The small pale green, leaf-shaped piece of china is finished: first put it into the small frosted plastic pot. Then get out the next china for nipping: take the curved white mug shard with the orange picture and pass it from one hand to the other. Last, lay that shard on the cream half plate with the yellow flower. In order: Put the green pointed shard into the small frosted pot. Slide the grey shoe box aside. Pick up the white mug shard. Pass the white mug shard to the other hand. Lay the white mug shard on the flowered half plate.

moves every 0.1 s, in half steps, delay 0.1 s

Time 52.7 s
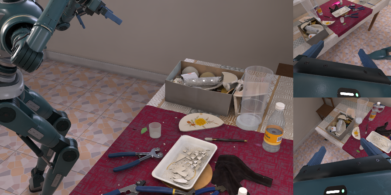C532 R470615582572564526535498406110e402625515 L438652675543554427410532471110e378678750

hold
R500504500 L500504500
R500514500e500514500 L500514500e500514500
R500528500e498526500 L500528500e502528500
R500540500e500540500 L500540500e500540500
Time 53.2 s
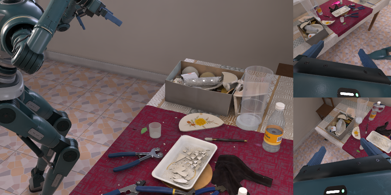C532 R470617582572564526535498406110e402626515 L438654675543554427410532471110e378679750

R500550500e506552499 L500548500e496546500
R500552500e506556499 L500552500e494548501
R500546500e502546500 L500546500e498544500
R500540500e500540500 L500540500e500540500
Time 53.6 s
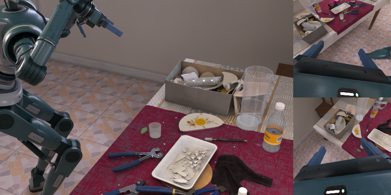C532 R470628582572564526535498406110e403637515 L438665675543554427410532471110e377688750

R500538500e500538500 L500538500e500540500
R500540500e500540500 L500540500e500540500
R500540500e498538500 L500540500e502540500
R500542500e500542500 L500542500e500542500
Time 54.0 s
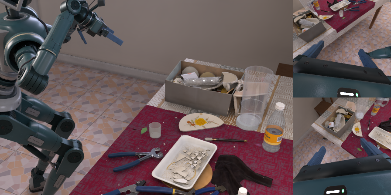C532 R470637582572564526535498406110e403646515 L438674675543554427410532471110e377697750

R500540500e500542500 L500542500e500542500
R500540500e500540500 L500542500e500542500
R500538500e496536500 L500538500e502538500
R500530500e492526501 L500528500e506534499
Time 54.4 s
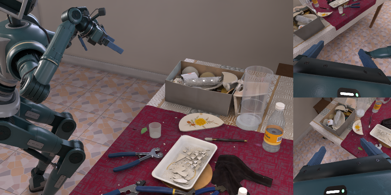C532 R470646582572564526535498406110e403655515 L438683675543554427410532471110e377707750

R500516500e492512501 L500516500e508520499
hold
hold
R500502500
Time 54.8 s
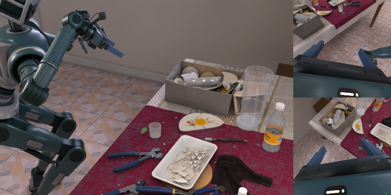C532 R470648582572564526535498406110e402658515 L438685675543554428410532471110e378711750

L500502500
hold
R505516493498494502492
R516544484496486504500
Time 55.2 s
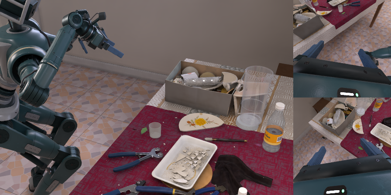C532 R470649582572564526536497407110e402658515 L438686675543554427410532471110e378711750

R528570475495478509483
R531586471493472511500
R531594469491470511489
R533596468489470511500
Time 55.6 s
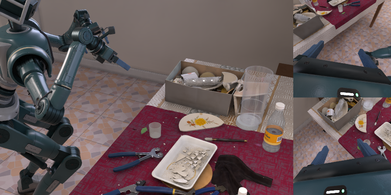C532 R476664577563570535552496415088e411680518 L438686675543554427410532471110e378711750

R533594466489470511489
R533592464491470511500
R533592464491470511488
R531592465491470511500
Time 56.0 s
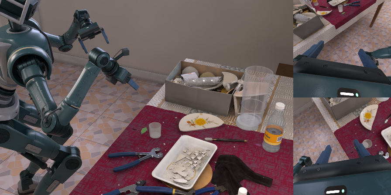C532 R484685569548577543571496429068e413698524 L438686675543554427410532471110e378711750

R531592467491468511488
R531590465491468511500
R531586465491472511490
R529582467491474509500
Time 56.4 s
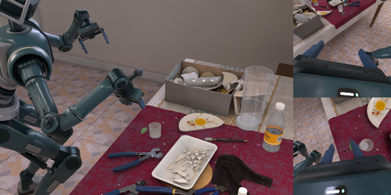C532 R491705562530583547585498448047e412700524 L438686675543554427410532471110e378711750

R522564476493478507500
R513534487494488503500
R505514493498496500500
hold
